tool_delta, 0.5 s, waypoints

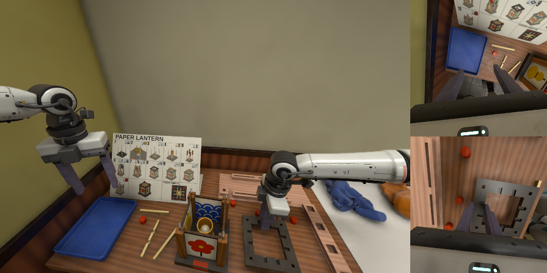R 206 519 300, 0 100 0, -15 0 -99, 28. L -320 348 308, 0 100 0, 96 0 27, 80. Base. Camera 1374, 0 50 87, 100 0 0

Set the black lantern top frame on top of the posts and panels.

R485501387500500500472 L500500500 B500500500
